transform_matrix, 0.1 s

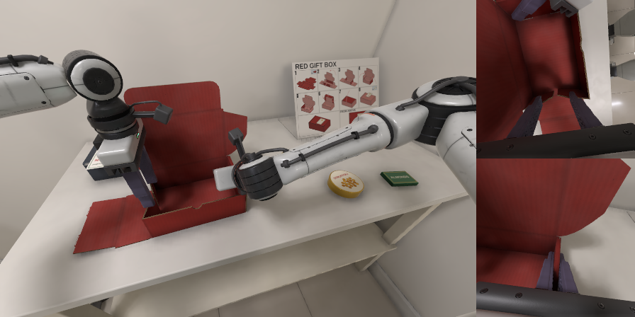R 543 -115 35, 77 1 -64, 2 -100 0, 9. L 486 101 84, 3 0 -100, -100 2 -3, 63. Base. Head -16 39. Camera 150 -24 412, 75 -21 -63, -28 -96 0
right matrix: 0.638 0.020 0.770 0.543 0.013 -1.000 0.014 -0.115 0.770 0.001 -0.638 0.035; gripper: 0.009
left matrix: -0.017 -0.999 0.031 0.486 -1.000 0.017 -0.004 0.101 0.003 -0.031 -1.000 0.084; gripper: 0.063
base: 0.000 0.000 0.000
head: -0.281 0.680

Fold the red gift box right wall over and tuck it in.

right matrix: 0.643 0.016 0.766 0.545 0.009 -1.000 0.013 -0.112 0.766 -0.001 -0.643 0.029; gripper: 0.008
left matrix: -0.019 -1.000 0.023 0.485 -1.000 0.019 0.000 0.102 0.000 -0.023 -1.000 0.076; gripper: 0.042
